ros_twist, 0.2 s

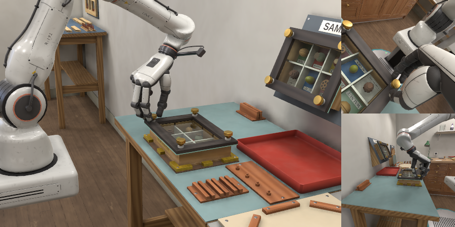R 472 83 93, 0 2 -100, -94 -35 -1, 29, tips 21 42 176, 34 92 179, 8 91 177, -14 59 82, -31 57 75. Base. Camera 13 -1145 555, 37 87 -33, 92 -39 1

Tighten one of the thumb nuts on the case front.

twist: {linear: {x: -0.005, y: 0.002, z: 0.000}, angular: {x: 0.02, y: 0.03, z: 2.06}}
gripper: {position: 0.031}
thumb: {thumb_x: 0.000, thumb_y: 0.000, thumb_z: 0.000}
index: {index_x: -0.005, index_y: 0.000, index_z: -0.005}
middle: {middle_x: 0.000, middle_y: 0.000, middle_z: 0.000}
ring: {ring_x: 0.000, ring_y: -0.003, ring_z: 0.015}
little: {little_x: -0.003, little_y: 0.001, little_z: 0.016}
cmd_vel: {linear: {x: 0.000, y: 0.000}, angular: {z: 0.00}}
